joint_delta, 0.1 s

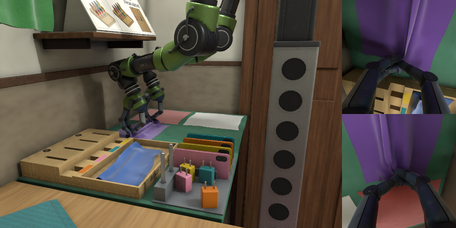R joints -20 8 69 9 -107 16, 442 -80 36, 17 1 -99, 98 6 17, 0, tips 0 -1 140, 12 0 146, -12 13 144. L joints -15 4 74 10 -107 20, 430 115 35, 17 1 -99, -98 -7 -17, 0, tips 0 6 141, 12 -3 146, -12 -8 142. Torso joints 803. Base. Camera -86 957 350, 37 -89 -25, -92 -38 -1

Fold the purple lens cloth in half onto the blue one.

R483423618487529517500t500515492i500480489m500488495 L476430605483533525500t500482491i500520489m500508497 B500500500
